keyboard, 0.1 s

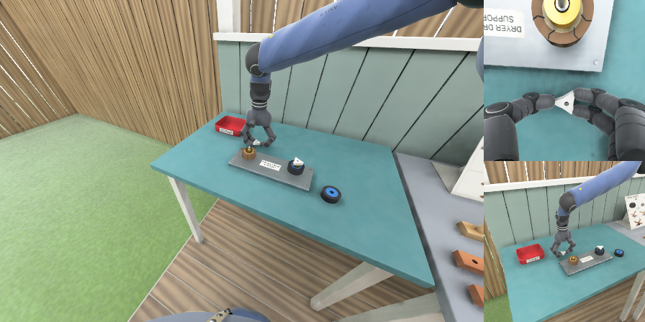R 70 435 621, 1 100 -1, -89 1 45, 27, tips 0 -26 158, 15 23 160, -15 23 160. Camera 454, 0 65 76, 100 0 0

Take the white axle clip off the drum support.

> f4 x15
